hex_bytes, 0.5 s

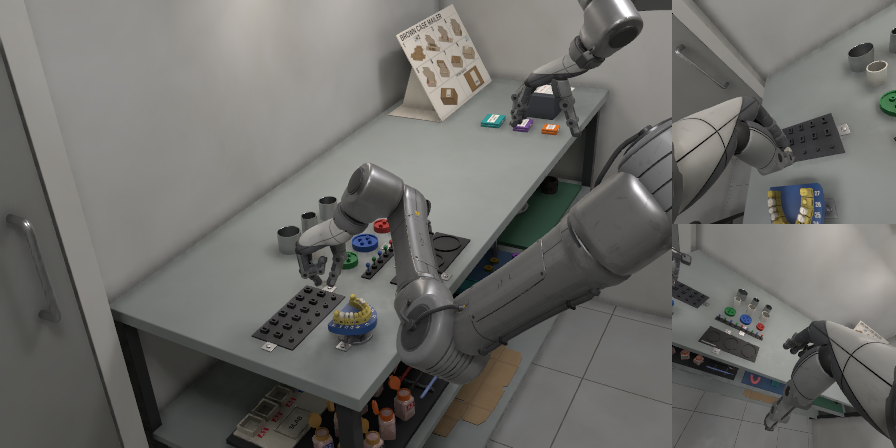R 359 535 1306, 0 100 0, -72 0 70, 104, tips 9 -10 133, 25 112 135, 7 113 135, -11 113 131. L -81 751 1148, 0 100 1, 97 0 -23, 0, tips 17 -39 134, 17 -63 135, 7 -47 77, -10 -43 68. Base. Camera 843, -4 48 88, 100 8 0

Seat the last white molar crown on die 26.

8008008008008008000008008008008008008008008008008008008007AF9717B27F27F2363FE8800800800800800800800800800800800800800800800
